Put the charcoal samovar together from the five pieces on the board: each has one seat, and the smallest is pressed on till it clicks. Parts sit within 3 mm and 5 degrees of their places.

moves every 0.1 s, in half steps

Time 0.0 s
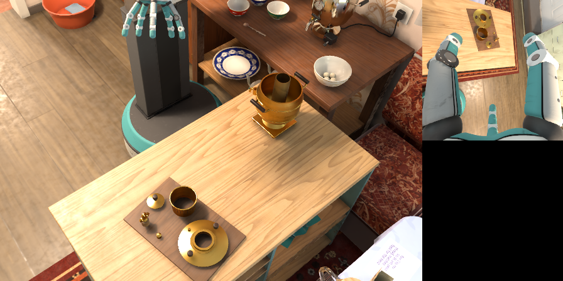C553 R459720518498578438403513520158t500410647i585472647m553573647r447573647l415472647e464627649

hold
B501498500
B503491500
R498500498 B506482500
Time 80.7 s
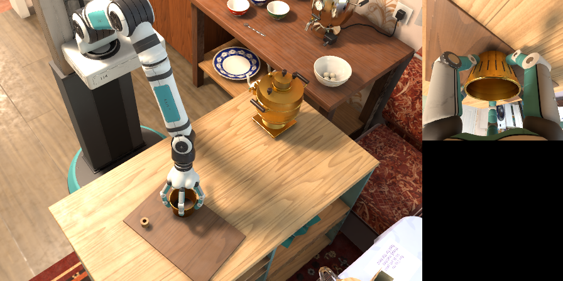C553 R482832433498594466555473421085t500449647i549484647m529540647r470542647l453485647e451688495

Rt500515497i480506495m489484495r513483495l519506495
Rr512483496
hold
Rr511484496
R503500496
hold
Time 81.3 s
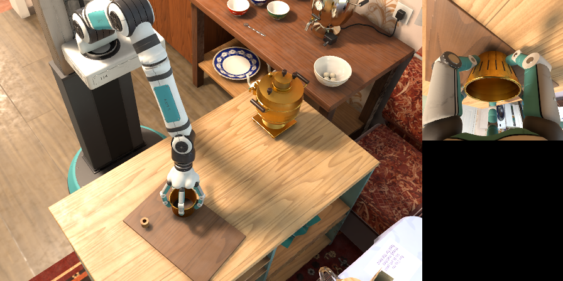C553 R481832433498594466555473421083t500450646i548485646m529539646r471541646l454485646e451688495

hold
hold
R504482499
R504462499
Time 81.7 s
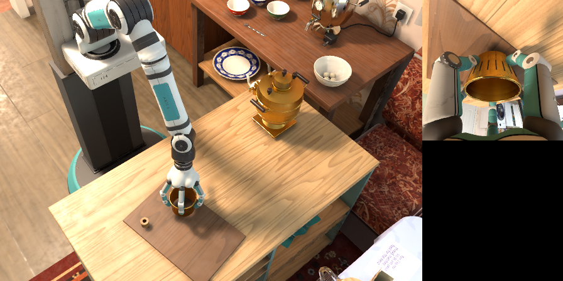C553 R482828433498594466555473421083t500450646i548485646m529539646r471541646l454485646e450687496

R502450500
R502446498
R504454499
R504470499
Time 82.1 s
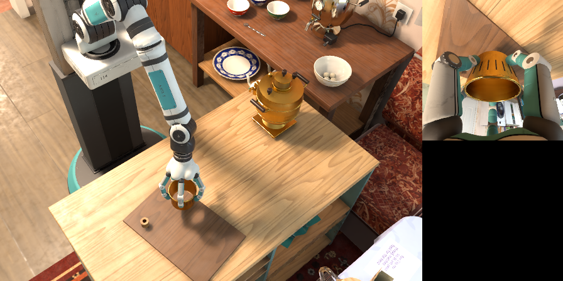C553 R481818433498594466555473421083t500450646i548485646m528539646r471541646l454485646e447680501

R502488498
R502498498
hold
R504502499i480505495l518505496
R508498501
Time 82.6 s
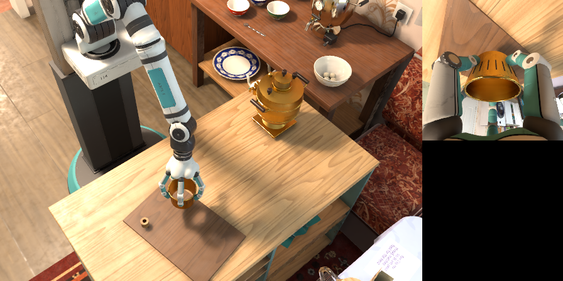C553 R482816433498594466555473421083t500450647i548485646m528539646r471541646l454485646e446679501

R523482520500494500500
R540462543500490500500
R552448557500488500500
R557444562502486500500
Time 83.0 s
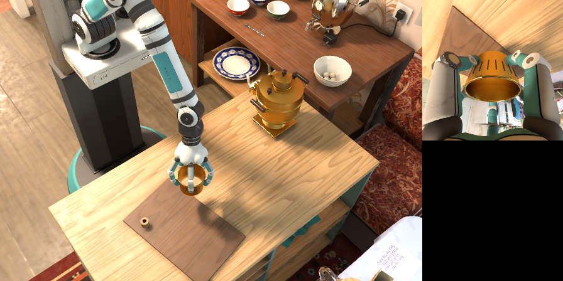C553 R490807443501594466561472426083t500450647i548485646m528539646r471541646l454485646e446673509

R559442562502484500500
R559442562502484502500
R561442562500484500500
R561442564500484500500
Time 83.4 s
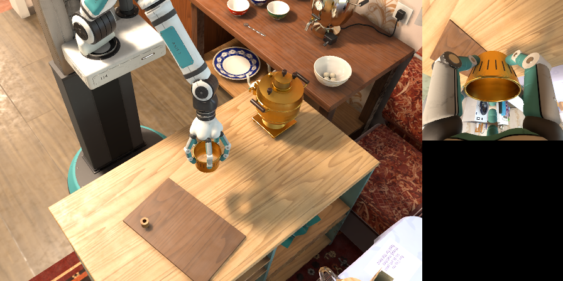C553 R503793457505594466570473434083t500450647i548485646m528539646r471541646l454485646e445666520

R559442564502486500500
R561444564502486500500
R563448564502484500500
R563450566502484500500
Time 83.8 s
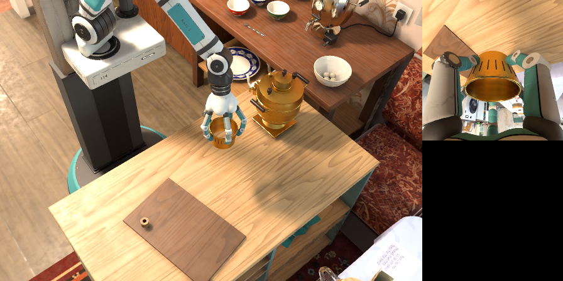C553 R516780472508594468577473442083t500450647i548485646m528539646r471541646l454485646e443662530

R565452567502484500500
R566454569502484500500i479504495l518504496
R568458569500484500500
R568462571500486500500
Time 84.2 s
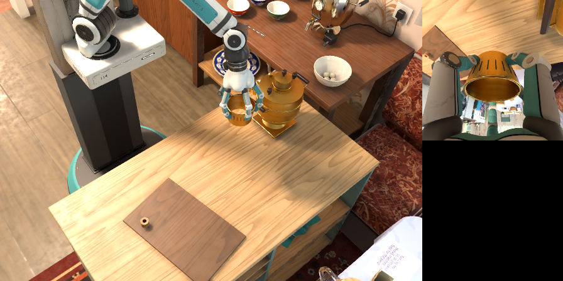C553 R530770488512594469583473452083t500450647i548484646m528539646r471540646l454485646e443661537

R568466571502486500500
R570468574502484500500
R570472574502484500500
R569474576500484500500
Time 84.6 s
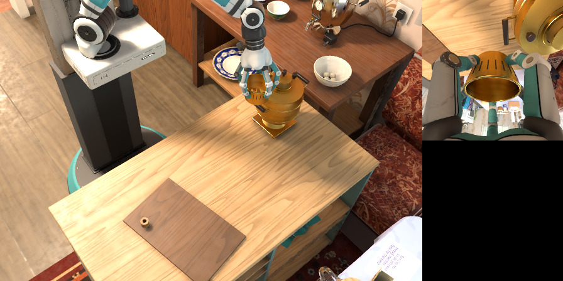C553 R545762505515595471589474461083t500450647i548484646m528539646r471540646l454485646e447662541

R571478576500484500500
R573478576502484500500
R571480574502486500500
R570480574500486500500
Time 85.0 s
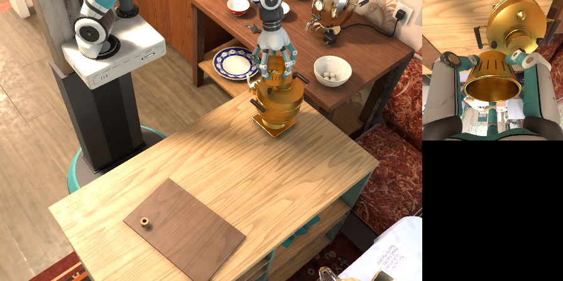C553 R560757522518595473593475472083t500450647i548484646m528538646r471540646l454485646e454666546

R564482569500486500500
R556490559502488498500
R537508534502492498500
R516524513
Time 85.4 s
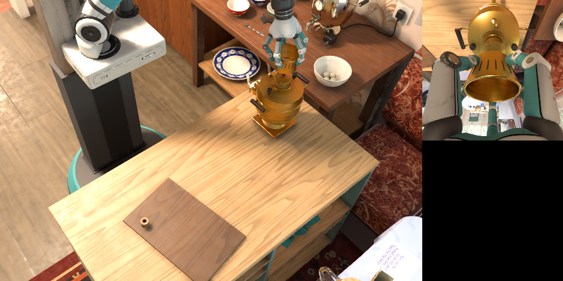C553 R569756532520595475594474479083t500450647i548484646m528538646r471540646l454485646e461670550

R506520501
hold
hold
hold
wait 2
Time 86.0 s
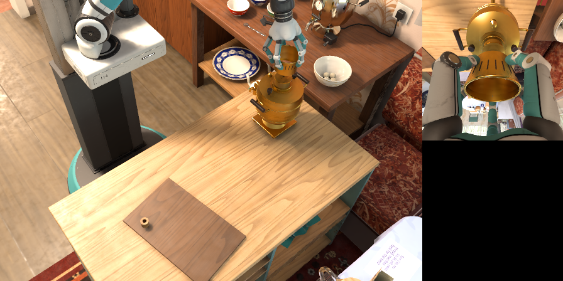C553 R569757532521595475594474479083t500450647i548484646m528538646r471540646l454485646e461671550

R504504501
R506506501
hold
hold
hold
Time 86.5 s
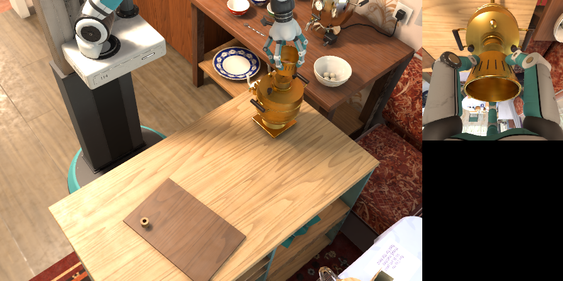C553 R570758532520595475594474479083t500450647i548484646m528538646r471540646l454485646e462671550

R504520501498500502500
R504540503
R506548501
R504544499
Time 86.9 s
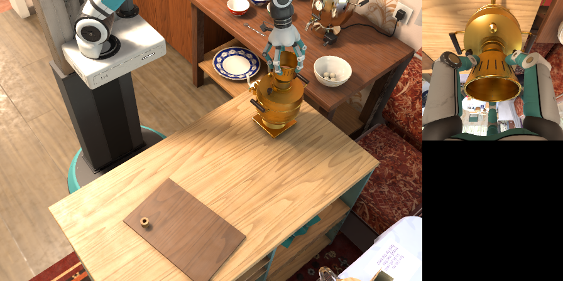C553 R570765533520595474594475479083t500450647i548484646m528538646r471540646l454485646e464673550

R504544499i479504495r510485496l519504495
R502544500
R504542501
R504536501
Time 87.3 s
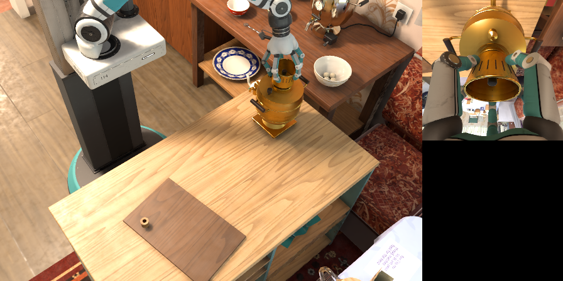C553 R570774533520595474594474479083t500450647i548484646m528538646r470540646l455484646e466675550

R504528501
R502522498
R504520499
R504518499
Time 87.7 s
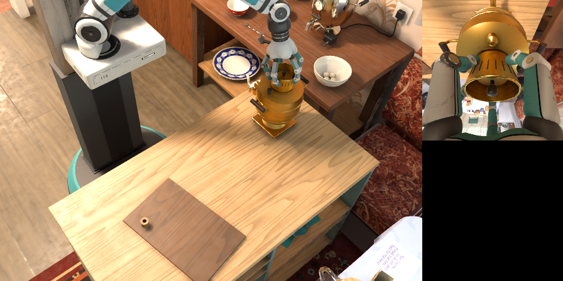C553 R570778533520595474594474479083t500450647i548484646m528538646r470540646l455484646e468676550

R504512501
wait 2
Rt500507499i489502498m495493499r505492499l510502498
Rt500499500i499500500m500499500r500500501l501500500
Ri501500500m500501500r500501500l499500500
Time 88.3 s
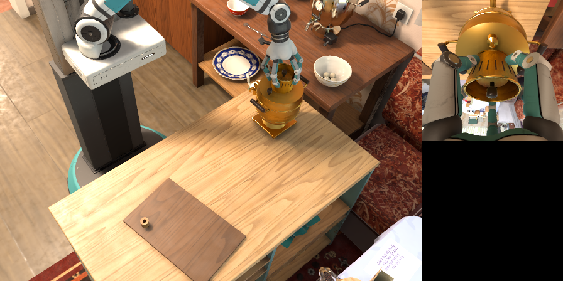C553 R570779533520595475594474479084t500449647i548484647m529539646r470541647l454484646e468677550

hold
Rt500499500i501500500m501500500r500500499
Ri501499500m501500500r500501500l499500500
Rt500495500i505498500m503504500r498504500l496498500
Rt500493500i507497500m506508500r495507500l490497500
Ri505498500m505507500r496506500l492498500
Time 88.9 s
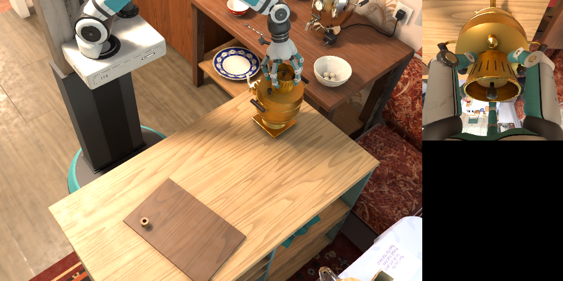C553 R570779533520595474594474479098t500442647i555482647m533545646r466546647l447482647e468677550

Rt500497500r498503500l495499500
R502498498i501500500l499500500
R500474502
R495450507498500500500
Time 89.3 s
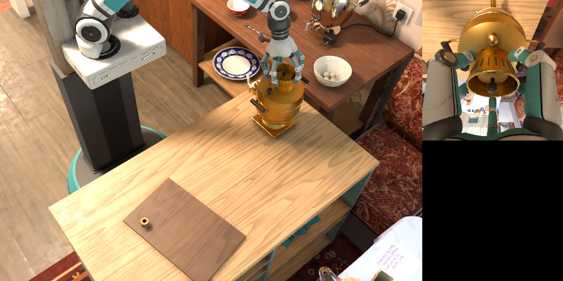C553 R569774533520595474594474479102t500441647i556482647m535547646r465548647l444482646e467675550

R484438510494500497500
R470438508489502494500
R456446507483502489500
R446454508480502487500
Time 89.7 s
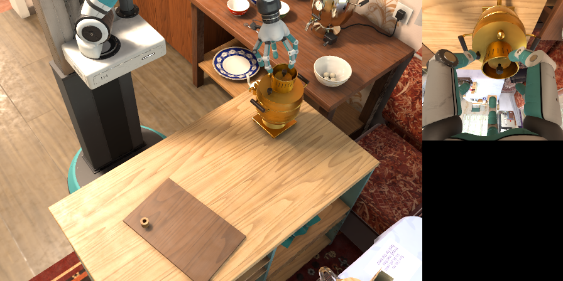C553 R561761535526590465592466481102t500441647i556482647m535548646r465548647l444482646e456666553

R440458507478500482500
R441460505481500481500
R445462504485498481500
R451466504487496482500
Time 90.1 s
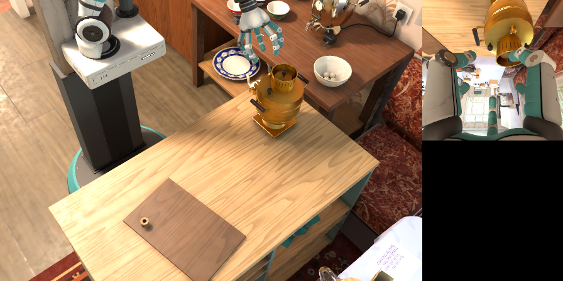C553 R547751536540579454586450488102t500441647i556482647m535548646r465548647l444482646e437657555

R463476502490496486500
R475484502495498491500
R492494501499500496500
hold
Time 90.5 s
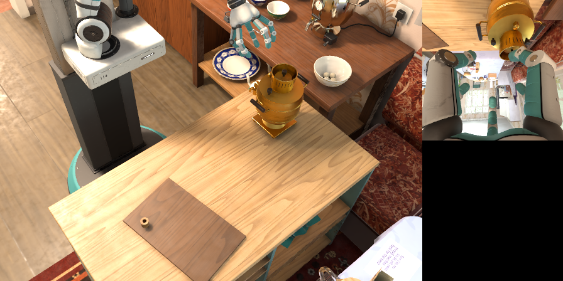C553 R543747536546575452582444491102t500441647i556482647m535548646r465548647l444482646e428653554

hold
hold
hold
hold
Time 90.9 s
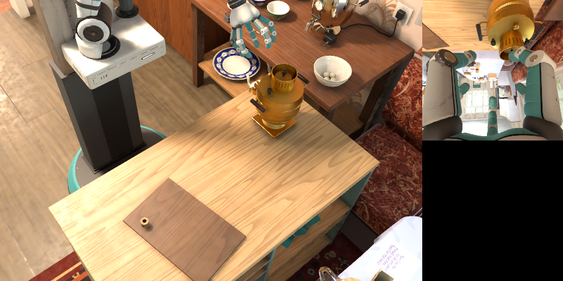C553 R543747536545575452583444491102t500441647i556482647m535548646r465548647l444482646e428654554

hold
hold
hold
hold
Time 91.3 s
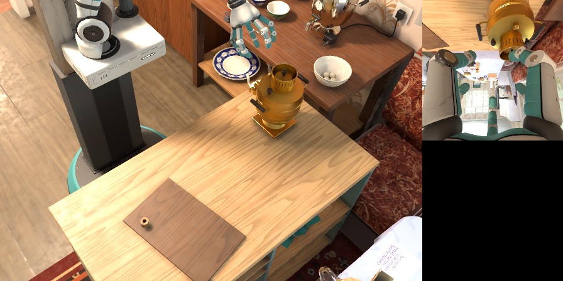C553 R543747536545575452583444491102t500441647i556482647m535548646r465548647l444482646e428654554

done
